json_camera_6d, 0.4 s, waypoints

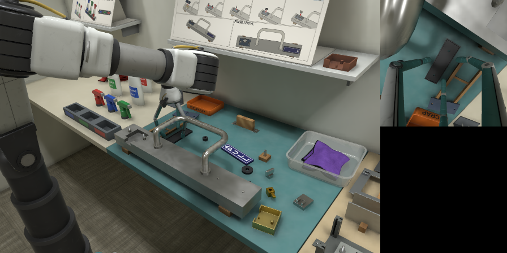R -62 22 1213, 8 85 52, -71 -32 63, 75, tips 0 -44 200, 38 22 200, -38 22 200. Base. Camera 672, -8 -85 -52
{"arm": {"position": [-0.062, 0.022, 1.213], "rotation": [-0.698, 0.417, -0.583, -0.712, -0.316, 0.627], "gripper": 0.075, "thumb": [0.000, -0.044, 0.200], "index": [0.038, 0.022, 0.200], "middle": [-0.038, 0.022, 0.200]}, "base": [0.000, 0.000, 0.000]}

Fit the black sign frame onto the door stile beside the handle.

{"arm": {"position": [-0.061, 0.034, 1.220], "rotation": [-0.702, 0.416, -0.578, -0.708, -0.318, 0.630], "gripper": 0.075, "thumb": [0.000, -0.044, 0.200], "index": [0.037, 0.021, 0.200], "middle": [-0.037, 0.021, 0.200]}, "base": [-0.001, 0.000, 0.000]}
